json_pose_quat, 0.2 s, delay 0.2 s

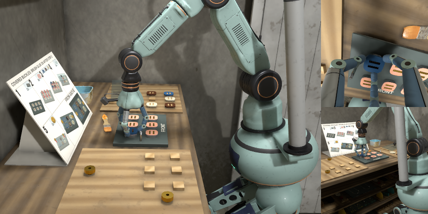R 435 89 38, 0 1 -100, -26 -97 -1, 47, tips 0 -32 146, 27 15 146, -28 15 146. Base. Camera 361 1170 539, -3 -93 -36, -100 2 3
{"arm": {"position": [0.435, 0.089, 0.038], "rotation": [0.004, -0.992, 0.129, 0.002], "gripper": 0.047, "thumb": [0.000, -0.032, 0.146], "index": [0.027, 0.015, 0.146], "middle": [-0.028, 0.015, 0.146]}, "base": [0.000, 0.000, 0.000]}

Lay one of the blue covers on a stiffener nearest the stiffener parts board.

{"arm": {"position": [0.435, 0.090, 0.033], "rotation": [-0.002, -0.992, 0.125, 0.003], "gripper": 0.032, "thumb": [0.000, -0.023, 0.144], "index": [0.016, 0.009, 0.142], "middle": [-0.015, 0.009, 0.142]}}
